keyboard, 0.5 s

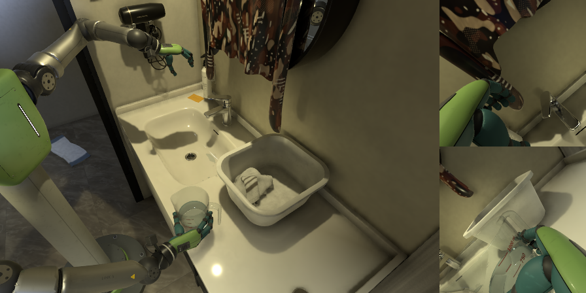R -108 757 480, 3 17 98, 100 -1 -3, 96, tips 14 -15 122, 21 109 123, 4 105 125, -13 103 122, -28 99 105. L -172 485 1043, 27 94 21, -87 33 -37, 68, tips 15 -6 125, 21 -88 126, 4 -88 125, -12 -89 122, -27 -89 109. Camera 1653, -1 67 74, 100 2 0

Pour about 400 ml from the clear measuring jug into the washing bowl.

R> x4 L> z28 thumb 1 41 -18 index 0 -40 -18 middle 0 -41 -17 ring 0 -38 -15 little -3 -27 -18
